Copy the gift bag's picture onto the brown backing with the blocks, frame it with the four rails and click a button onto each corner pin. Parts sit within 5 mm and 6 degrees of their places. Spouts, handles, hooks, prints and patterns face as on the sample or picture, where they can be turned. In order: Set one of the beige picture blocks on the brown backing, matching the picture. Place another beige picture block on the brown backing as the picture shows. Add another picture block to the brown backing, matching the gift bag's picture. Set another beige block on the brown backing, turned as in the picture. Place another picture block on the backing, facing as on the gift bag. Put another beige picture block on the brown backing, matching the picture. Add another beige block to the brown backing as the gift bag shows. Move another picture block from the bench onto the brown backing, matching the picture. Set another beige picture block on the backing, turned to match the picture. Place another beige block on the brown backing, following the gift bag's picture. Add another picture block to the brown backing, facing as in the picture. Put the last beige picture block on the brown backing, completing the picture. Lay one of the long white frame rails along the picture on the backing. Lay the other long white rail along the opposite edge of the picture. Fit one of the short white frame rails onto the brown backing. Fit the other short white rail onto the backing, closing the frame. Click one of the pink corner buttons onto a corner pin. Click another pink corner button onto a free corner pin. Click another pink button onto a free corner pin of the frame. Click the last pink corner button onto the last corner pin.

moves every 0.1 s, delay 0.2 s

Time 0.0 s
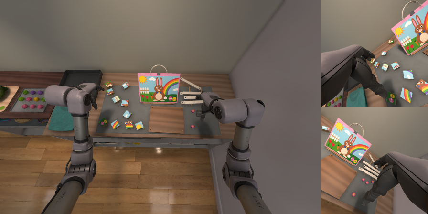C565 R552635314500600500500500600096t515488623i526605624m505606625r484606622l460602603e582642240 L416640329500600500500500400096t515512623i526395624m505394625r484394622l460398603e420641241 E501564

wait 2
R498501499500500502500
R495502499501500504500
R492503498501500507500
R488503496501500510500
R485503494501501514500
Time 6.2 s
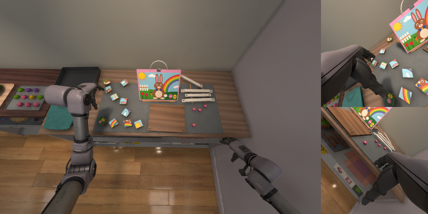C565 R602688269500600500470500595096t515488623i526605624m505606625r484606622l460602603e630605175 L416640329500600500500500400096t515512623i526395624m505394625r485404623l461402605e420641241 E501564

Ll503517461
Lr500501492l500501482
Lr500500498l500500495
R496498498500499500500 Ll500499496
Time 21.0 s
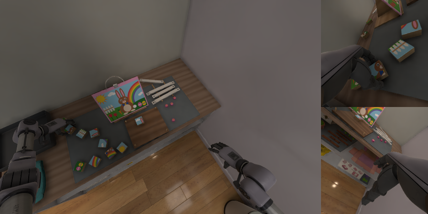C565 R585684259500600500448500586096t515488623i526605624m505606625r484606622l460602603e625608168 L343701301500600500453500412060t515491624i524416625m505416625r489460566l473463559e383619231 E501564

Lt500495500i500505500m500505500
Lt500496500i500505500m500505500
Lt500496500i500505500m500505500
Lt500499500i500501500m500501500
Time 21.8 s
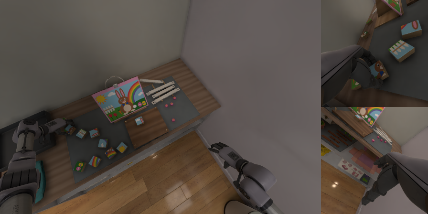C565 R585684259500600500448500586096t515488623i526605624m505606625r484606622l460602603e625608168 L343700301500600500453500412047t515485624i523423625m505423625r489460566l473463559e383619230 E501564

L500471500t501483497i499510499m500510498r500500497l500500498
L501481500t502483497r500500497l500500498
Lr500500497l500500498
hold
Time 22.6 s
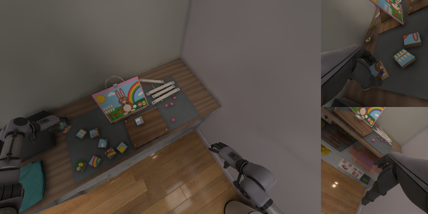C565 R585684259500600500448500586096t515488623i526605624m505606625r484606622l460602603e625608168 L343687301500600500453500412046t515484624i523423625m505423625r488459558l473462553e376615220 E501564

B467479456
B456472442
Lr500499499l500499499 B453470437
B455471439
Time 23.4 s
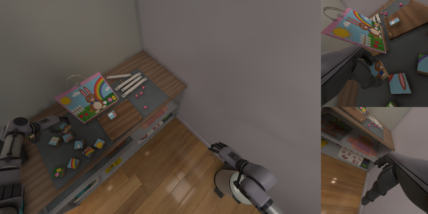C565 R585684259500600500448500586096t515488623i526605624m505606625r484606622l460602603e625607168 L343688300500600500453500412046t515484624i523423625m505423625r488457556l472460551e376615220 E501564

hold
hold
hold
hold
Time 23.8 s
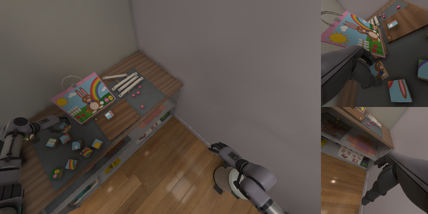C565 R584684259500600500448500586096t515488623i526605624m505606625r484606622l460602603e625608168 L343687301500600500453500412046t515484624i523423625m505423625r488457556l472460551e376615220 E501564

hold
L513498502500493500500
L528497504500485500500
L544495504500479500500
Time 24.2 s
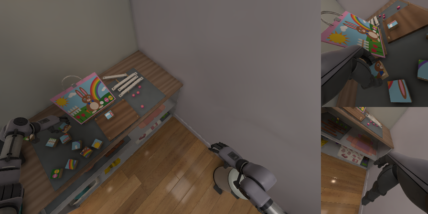C565 R585684259500600500448500586096t515488623i526605624m505606625r484606622l460602603e625608168 L343687301500600500454500411046t515484624i523423625m505423625r488457556l472460551e376615220 E501564

L554493506500475500500
L561491508500473499500
L566492509501471499500
L566494510501471500500
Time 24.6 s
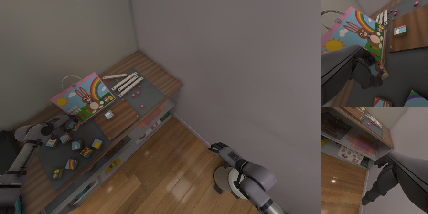C565 R585684259500600500448500586096t515488623i526605624m505606625r484606622l460602603e625608168 L362685303499600499483498401046t515484624i523423625m505423625r488457556l472460551e375616205 E501564

L564498509501471500500
L563502510501471500500
L563506509500471500500
L564511509500472500500
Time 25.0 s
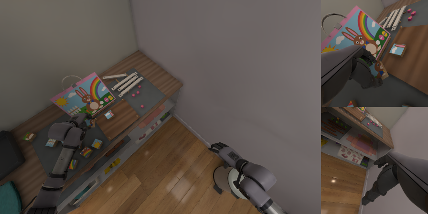C565 R585684259500600500448500586096t515488623i526605624m505606625r484606622l460602603e625608168 L389683307500600500524500403046t515484624i523423625m505423625r488457556l472460551e395636201 E501564

L559514508499475500500
L551515506499478500500
L540512505499484501500
L522507503500491501500
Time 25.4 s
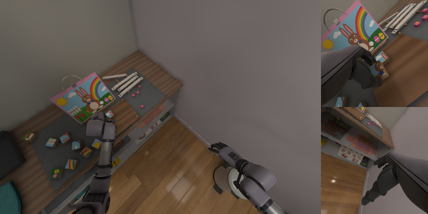C565 R585684259500600500448500586096t515488623i526605624m505606625r484606622l460602603e625608168 L414688311501600500560500420046t515484624i523423625m505423625r488457556l472460551e436653210 E501564

L508503502
hold
L499500500
L500501500
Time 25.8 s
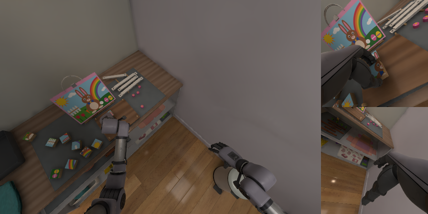C565 R585684259500600500448500586096t515488623i526605624m505606625r484606622l460602603e625608168 L423690312500600501569500427046t515484624i523423625m505423625r488457556l472460551e452653214 E501564

L500507501499500500500
L500514502499501500500
L500516501
L500515500
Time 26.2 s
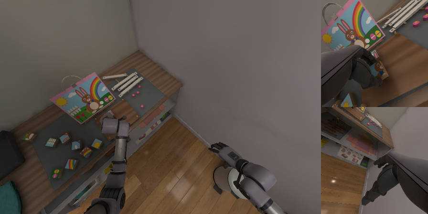C565 R585684259500600500448500586096t515488623i526605624m505606625r484606622l460602603e625608168 L423692312500600500569500427046t515484624i523423625m505423625r488457556l472460551e452653214 E501564

L500509499
L500503500
hold
hold
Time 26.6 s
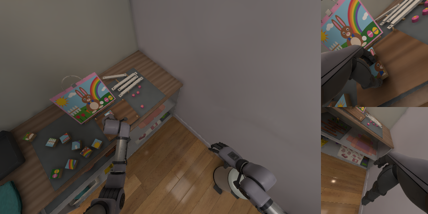C565 R585684259500600500448500586096t515488623i526605624m505606625r484606622l460602603e625608168 L423697312500600500568500427046t515484624i523423625m505423625r488457556l472460551e451653214 E501564

Lt500482497
hold
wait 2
Lt501490499i500505500m500505499
Lt500499500i500501500m500501500
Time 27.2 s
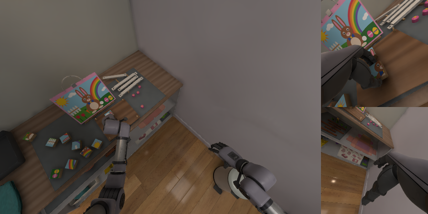C565 R585684259500600500448500586096t515488623i526605624m505606625r484606622l460602603e625608168 L423697312500600500568500427046t513484624i523424625m505423625r488457556l472460551e451653214 E501564

Lt500501500i500499500m500499500
hold
Lt501500500i500499500m500499500
L500499500501500501500t500501500i500499500m500499500
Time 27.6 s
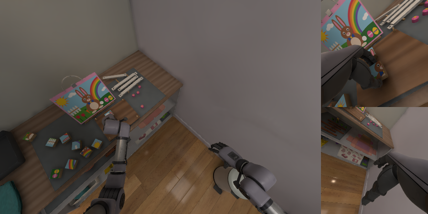C565 R585684259500600500448500586096t515488623i526605624m505606625r484606622l460602603e625608168 L423697312500600500568500427049t513486624i523422626m505422626r488457556l472460551e451653214 E501564

L500497499505500505500t500504500i500496500m500496500
L501495499510499509500t501506500i501494500m500494500r500502504l500501504
L501496499512499511500t501504500r500503506l501502505
L498497503510500509500t501501500m500498500r500502507l501502506
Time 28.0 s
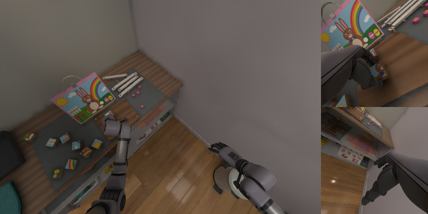C565 R585684259500600500448500586096t515488623i526605624m505606625r484606622l460602603e625608168 L422696313495600504568507427054t514489624i524420626m505419626r488458556l472460551e452653213 E501564

L492498509506500505500r500500506l500501504
L487499514l500500503
L487499514l500500502
L490500510r500500501
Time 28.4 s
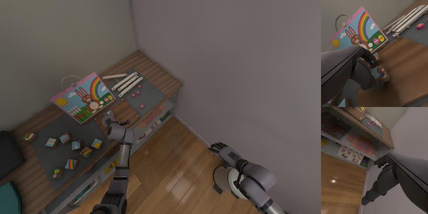C565 R585684259500600500448500586096t515488623i526605624m505606625r484606622l460602603e625608168 L420695315484598516567522429060t515491624i524416626m505416626r489460564l473462558e454653209 E501564

L495500505
L498500502
hold
hold
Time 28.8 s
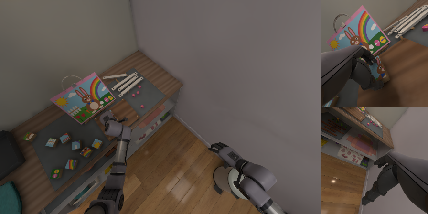C565 R585684259500600500448500586096t515488623i526605624m505606625r484606622l460602603e625608168 L417695319485598516567522429060t515491624i524416626m505416626r489460566l473462559e450653213 E501564

L502493498501501501500
L502485496
L496482494500497500500
L486483493500491499500
L470487489500483497500
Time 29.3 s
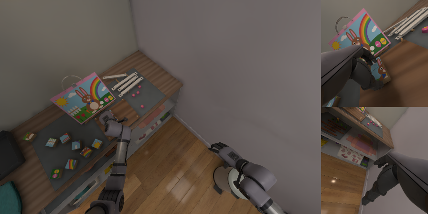C565 R585684259500600500448500586096t515488623i526605624m505606625r484606622l460602603e625608168 L417692318484597517566523429060t515491624i524416626m505416626r489460566l473462559e451653212 E501564

L458492484500476496500
L449493480499471495500
L446493479499468495500
L444494479500467495500
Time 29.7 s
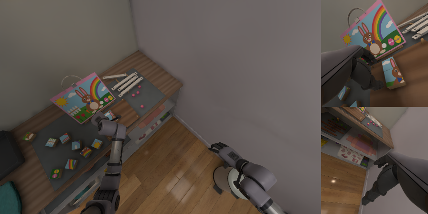C565 R585684259500600500448500586096t515488623i526605624m505606625r484606622l460602603e625607168 L406687313484598513581520445060t515491624i524416626m505416626r489460566l473462559e445653212 E501564

L443495478500466495500
L443497477499467495500
L443499477499467495500
L443503478499467495500
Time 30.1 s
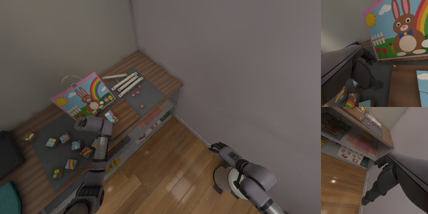C565 R585684259500600500448500586096t515488623i526605624m505606625r484606622l460602603e625607168 L384684304488599507598513487060t515491624i524416626m505416626r489460566l473462559e427651216 E501564

L443507478499467495500
L446509479499469495500
L450511479499471496500
L458511483499476496500
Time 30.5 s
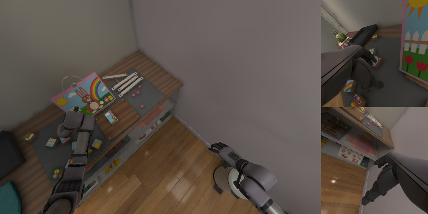C565 R585684259500600500448500586096t515488623i526605624m505606625r484606622l460602603e625607168 L360685294494600502594505534060t515491624i524416626m505416626r489460566l473462559e409643222 E501564

L467510486500481497500
L482505493500490499500
L494502497
L500500500500500500500
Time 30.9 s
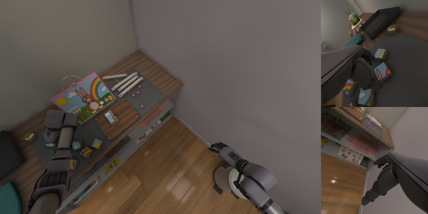C565 R585684259500600500448500586096t515488623i526605624m505606625r484606622l460602603e625608168 L343690286500600500576500565060t515491624i524416626m505416626r489460566l473462559e399635229 E501564

L501500500500500500500
hold
hold
L500500500
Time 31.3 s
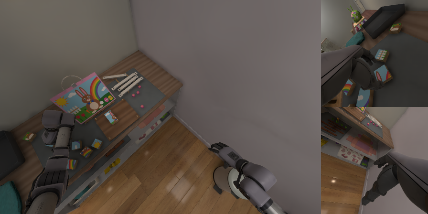C565 R585684259500600500448500586096t515488623i526605624m505606625r484606622l460602603e625608168 L341690285500600500574500568060t515491624i524416626m505416626r489460566l473462559e399634229 E501564

L500506500
L500516499500499500500
L500524499
L500525500500499500500
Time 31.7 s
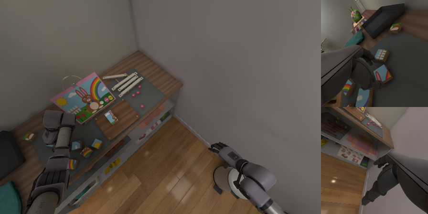C565 R585684259500600500448500586096t515488623i526605624m505606625r484606622l460602603e625608168 L341692285500600500574500568060t515491624i524416626m505416626r489460566l473462559e399635230 E501564

L500518501
L500508500
L500502500500500500500
hold
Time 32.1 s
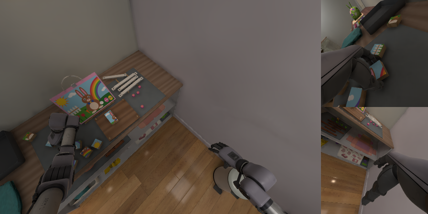C565 R585684259500600500448500586096t515488623i526605624m505606625r484606622l460602603e625608168 L341701285500600500573500569060t515491624i524416626m505416626r489460566l473462559e402635234 E501564

hold
Lt500496500i500503500m500504500
Lt500495500i500504500m500505500
Lt500495500i500505500m500505500
Lt500496500i500505500m500505500
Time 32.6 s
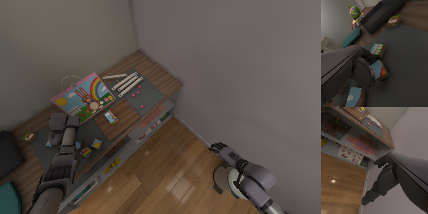C565 R585684259500600500448500586096t515488623i526605624m505606625r484606622l460602603e625608168 L341701285500600500573500569058t515490624i524416626m505417626r489460566l473462559e403635234 E501564

Lt500496500i500505500m500505500
Lt500501500i500505500m500502500
Lt500497500i500502500
L500498500t501490499i500503499m500504498r500500498l500500499
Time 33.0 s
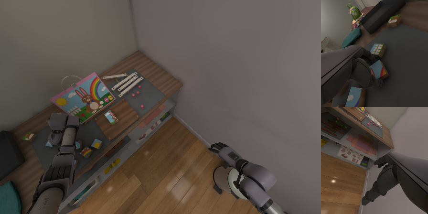C565 R585684259500600500448500586096t515488623i526605624m505606625r484606622l460602603e625608168 L341701285500600500573500569048t515486624i523422626m505422626r489460566l473462559e403635234 E501564

L500486500t502482498i500506499m500507498r500500497l500500497
L501474501500501500500t502482497i499508499m500508498
L509467507500506500500t501482497i499509499m500509498r500500497l500500498
L521470514500512500500i499510499m500510498r500500497l500500498
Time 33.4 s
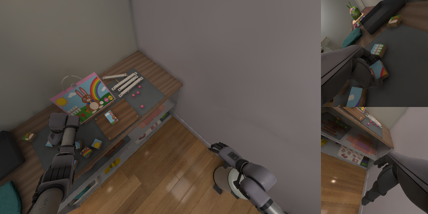C565 R585684259500600500448500586096t515488623i526605624m505606625r484606622l460602603e625608168 L341700285500600500573500569047t515485624i523423625m505423625r489460565l473462559e402635233 E501564

L537479524500521500500l500500498
L548490530499527499500r500499497l500500498
L554494534499531499500
L556494536500532500500r500499497l500499498
